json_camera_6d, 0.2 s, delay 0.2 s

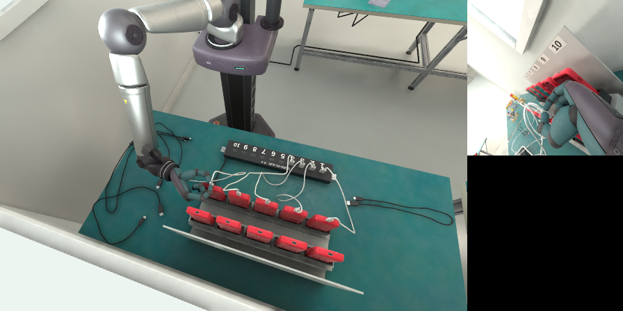R -57 83 618, 100 -9 -2, 8 88 -46, 0, tips 18 37 105, 18 56 110, 7 45 63, -10 43 56, -22 41 51. Base. Camera 754, -6 -45 -89
{"arm": {"position": [-0.057, 0.083, 0.618], "rotation": [-0.060, -0.456, -0.888, 0.076, 0.885, -0.460], "gripper": 0.000, "thumb": [0.018, 0.037, 0.105], "index": [0.018, 0.056, 0.110], "middle": [0.007, 0.045, 0.063], "ring": [-0.010, 0.043, 0.056], "little": [-0.022, 0.041, 0.051]}, "base": [0.000, 0.000, 0.000]}

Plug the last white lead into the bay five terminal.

{"arm": {"position": [-0.056, 0.083, 0.627], "rotation": [-0.058, -0.445, -0.894, 0.364, 0.824, -0.434], "gripper": 0.000, "thumb": [0.020, 0.054, 0.095], "index": [0.023, 0.037, 0.095], "middle": [0.006, 0.045, 0.063], "ring": [-0.010, 0.043, 0.057], "little": [-0.022, 0.041, 0.051]}, "base": [0.000, 0.000, 0.000]}
